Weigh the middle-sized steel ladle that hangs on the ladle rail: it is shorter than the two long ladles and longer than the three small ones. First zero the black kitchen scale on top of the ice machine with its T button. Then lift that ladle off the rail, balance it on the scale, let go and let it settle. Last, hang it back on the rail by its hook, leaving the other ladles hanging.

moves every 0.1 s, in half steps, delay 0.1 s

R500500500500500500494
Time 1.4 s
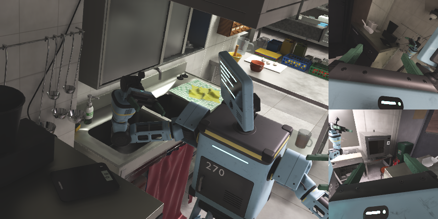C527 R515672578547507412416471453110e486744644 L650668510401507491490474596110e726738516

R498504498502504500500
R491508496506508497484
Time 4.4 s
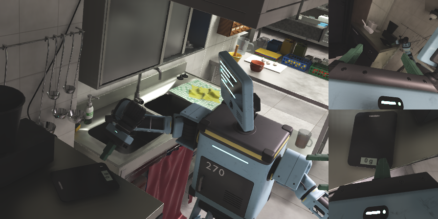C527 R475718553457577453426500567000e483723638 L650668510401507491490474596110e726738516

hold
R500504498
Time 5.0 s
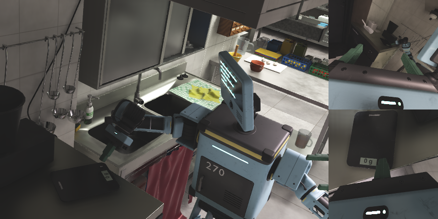C527 R475720552458577453426500567000e483723638 L650668510401507491490474596110e726738516

R499510496
R499508496
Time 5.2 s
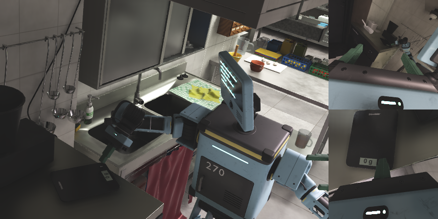C527 R475721552458577453426500567000e483724638 L650668510401507491490474596110e726738516

R497508496
R497510496
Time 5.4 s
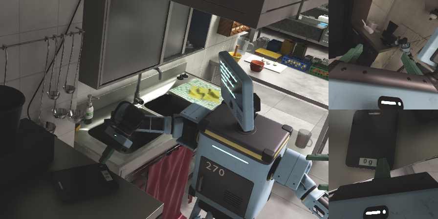C527 R474722551458577453426500567000e483724638 L650668510401507491490474596110e726738516

R500510498
R500510498
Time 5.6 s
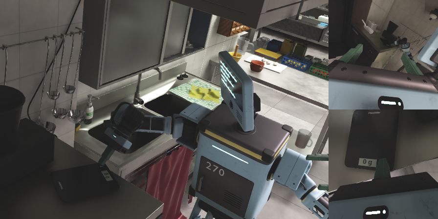C527 R474723551458577453426500567000e483725638 L650668510401507491490474596110e726738516

R500510498
R500508498
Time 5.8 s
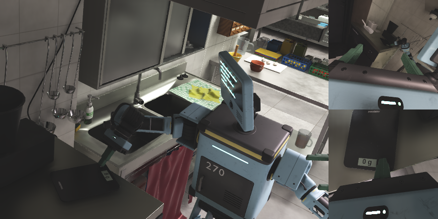C527 R474724551458577453426500567000e483725639 L650668510401507491490474596110e726738516

R500506500
R500506500
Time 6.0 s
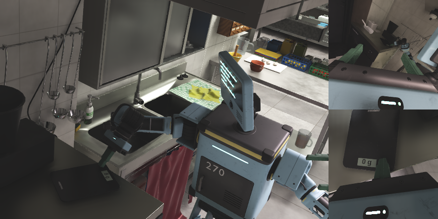C527 R474725551457577453426500567000e483726639 L650668510401507491490474596110e726738516

R500508500
R500510500
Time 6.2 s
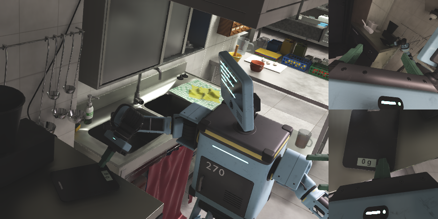C527 R474725551457577453426500567000e483726639 L650668510401507491490474596110e726738516

R500500500500500500500
hold
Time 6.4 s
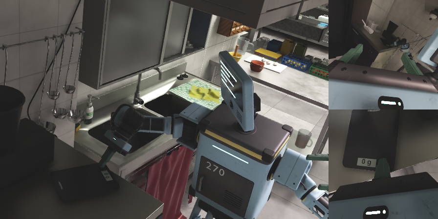C527 R474725551457577452426500567000e483726639 L650668510401507491490474596110e726738516

hold
hold
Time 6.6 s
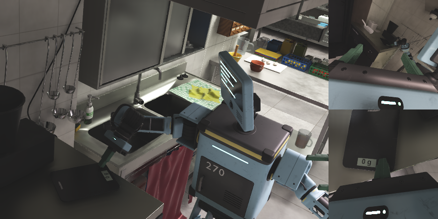C527 R474725551457577453426500567000e483726639 L650668510401507491490474596110e726738516

hold
hold
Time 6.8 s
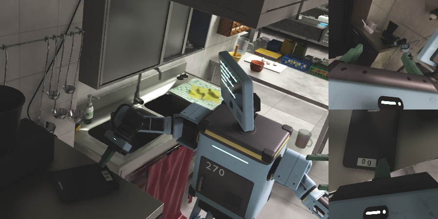C527 R474725551457577453426500567000e483726639 L650668510401507491490474596110e726738516

R500490502502500498500
R503476506
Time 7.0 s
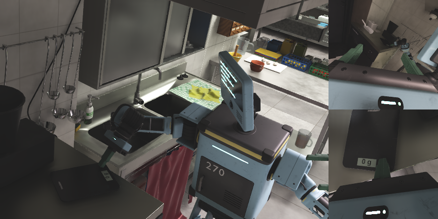C527 R474724551458578453426500567000e483725639 L650668510401507491490474596110e726738516

R510458512
R517450517e500470498
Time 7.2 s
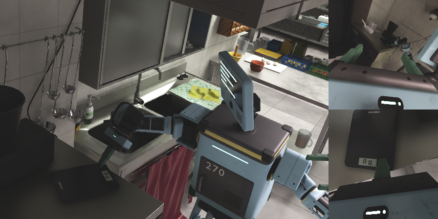C527 R475720552458578453426500567000e483724638 L650668510401507491490474596110e726738516

R514464512e500474502
hold
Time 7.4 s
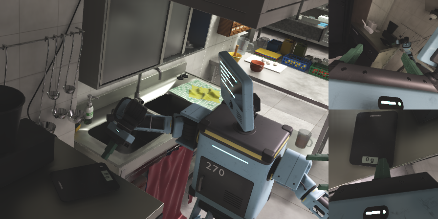C527 R477715554458578453426500567000e483720638 L650668510401506491490474596110e726738516

hold
hold
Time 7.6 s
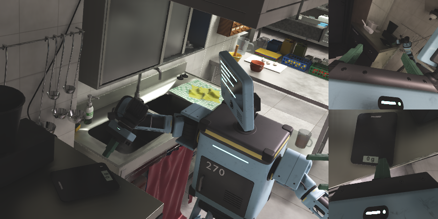C527 R477715554458578453426500567000e483720638 L650668510401507491490474596110e726738516

hold
hold
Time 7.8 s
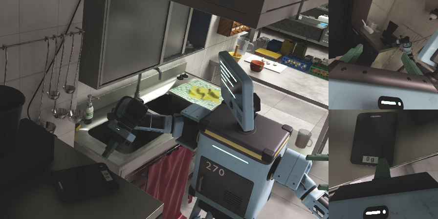C527 R477716554458578453426500567000e483720638 L650668510401507491490474596110e726738516

hold
R500498500
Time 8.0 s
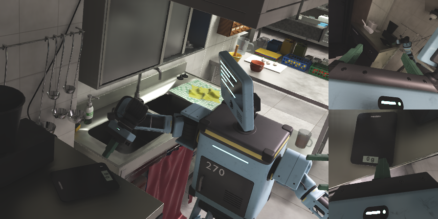C527 R477715554458578453426500567000e483720638 L650668510401507491490474596110e726738516

hold
hold
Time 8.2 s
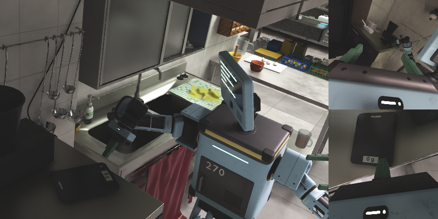C527 R477715554458578453426500567000e483720638 L650668510401507491490474596110e726738516

hold
R492496514500506502510e499490514
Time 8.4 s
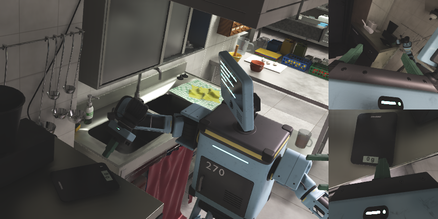C527 R477715554458578453426500567000e483720638 L650668510401507491490474596110e726738516

R481490530499512504500e497480531
R470482550499520508500e499482539
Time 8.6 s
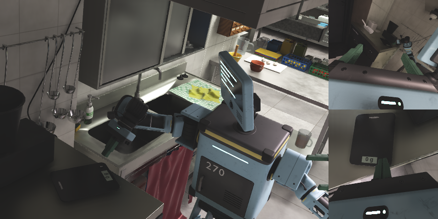C527 R476715556456577455428499569008e483719639 L650668510401507491490474596110e726738516

R463476564500526510507e500486543
R456470573498530513500e503476550
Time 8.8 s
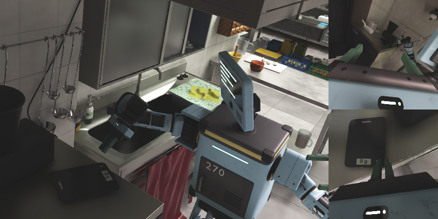C527 R472712562449575458434497575016e483717643 L650667510401506491490474596110e726738516

R455474577498532513507e504482554
R454470581498532513500
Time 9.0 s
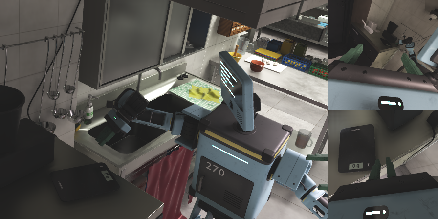C527 R467709570441572464443495582023e483715649 L650668510401507491490474596110e726738516

R454474581498532513507
R454474581498532513500
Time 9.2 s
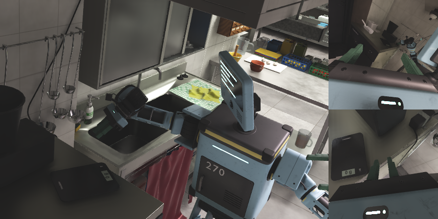C527 R461706581432568473457493590031e484714657 L650668510401507491490474596110e726738516

R454472581498532513506
R454472581498534513500
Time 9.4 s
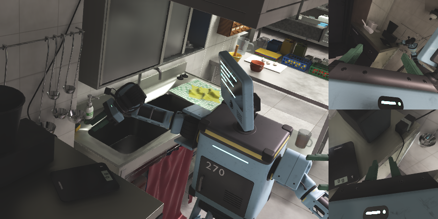C527 R455703590426565480468493595037e484713661 L650668510401507491490474596110e726738516

R456474583498534513506e510490545
R456474583498534513500e513484548
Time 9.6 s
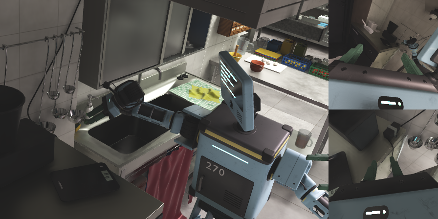C527 R450700599422561490481492598043e485712666 L650668510401507491490474596110e726738516

R456474583498532513506e516480544
R458474583501532514500e516484542
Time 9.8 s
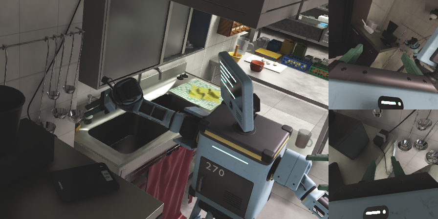C527 R445697608418557499494493600049e487711671 L650668510401506491490474596110e726738516

R458476583501532514505e513490538
R456482581498534513500e510494531
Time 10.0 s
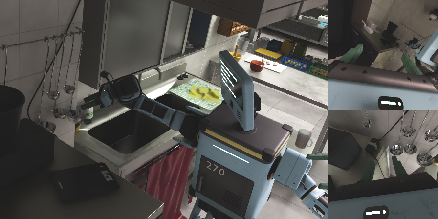C527 R440694617416553509507493600054e489709675 L650668510401507491490474596110e726739516

R458476583496534513505e511494528
R460474582498532513500e509498525
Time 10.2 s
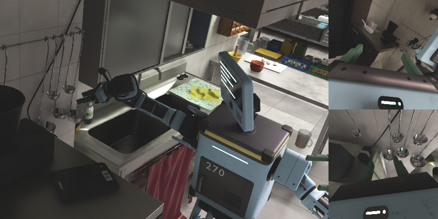C527 R437692624415550517517495598059e489709677 L650668510401507491490474596110e726739516

R462480582500532512503e506504519
R464484573500530512500e502508514
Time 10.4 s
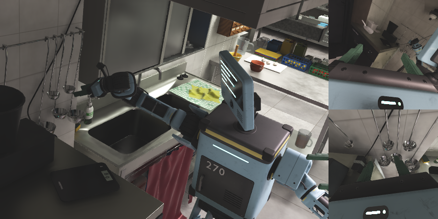C527 R431690635416546530532496595062e491709680 L650668510401507491490474596110e726739516

R469482565498526511500e502506510
R476488547499518508500e501506506
